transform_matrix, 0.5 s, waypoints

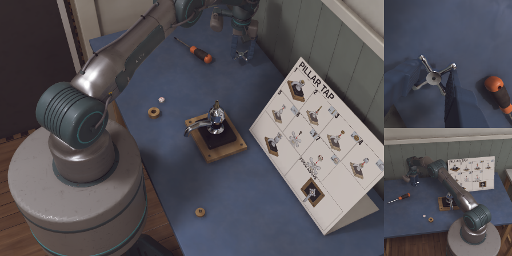R 656 382 872, -7 4 -100, -87 49 8, 43. Base. Camera 31 -766 2000, 23 60 -77, 93 -37 -1
matrix: -0.490 -0.869 -0.067 0.656 -0.872 0.488 0.037 0.382 0.001 0.076 -0.997 0.872; gripper: 0.043
base: 0.000 0.000 0.000

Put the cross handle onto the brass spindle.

matrix: -0.573 -0.817 -0.065 0.551 -0.819 0.572 0.044 0.251 0.002 0.078 -0.997 0.973; gripper: 0.033
